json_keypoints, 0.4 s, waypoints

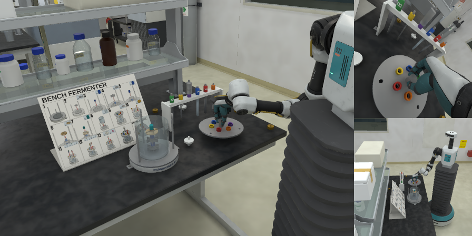R 309 -406 70, -1 -5 -100, 30 -95 4, 14, tips 15 32 124, 23 60 125, 6 61 125, -10 40 59, -21 39 53. Base. Camera 567 758 710, -5 -88 -46, -100 7 -4
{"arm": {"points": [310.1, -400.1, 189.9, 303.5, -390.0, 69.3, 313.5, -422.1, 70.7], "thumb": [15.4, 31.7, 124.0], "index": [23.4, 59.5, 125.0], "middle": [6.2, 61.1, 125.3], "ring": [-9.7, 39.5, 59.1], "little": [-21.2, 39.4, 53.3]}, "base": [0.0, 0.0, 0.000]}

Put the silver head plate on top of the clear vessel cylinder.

{"arm": {"points": [337.8, -395.7, 195.8, 321.7, -390.5, 76.5, 333.2, -406.8, 75.9], "thumb": [17.6, 57.5, 113.9], "index": [21.7, 47.7, 120.6], "middle": [5.8, 49.2, 119.6], "ring": [-9.7, 40.9, 56.9], "little": [-21.1, 40.3, 52.3]}, "base": [-0.1, 0.0, 0.000]}
